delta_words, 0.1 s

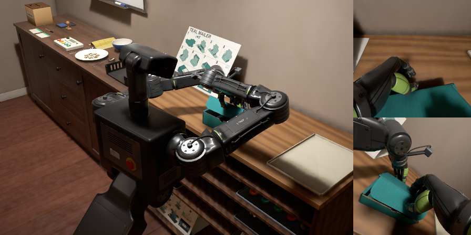R 218 742 1396, 17 97 16, 70 -23 67, 32, tips 15 24 124, 21 70 125, 4 73 125, -12 74 121, -27 76 109. L 309 832 1503, 32 79 -52, -60 -26 -76, 19, tips 16 -30 124, 21 -63 126, 4 -64 126, -13 -65 122, -27 -67 109. Base. Camera 878, 0 50 87, 100 1 0

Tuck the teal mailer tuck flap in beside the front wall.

R down 5 away 1 tipaway 3 tipright 3 open 2t500497501i500503501m500500500r500499500l499499500 L down 1 open 1t499501501i500500500l500500500 B500500500
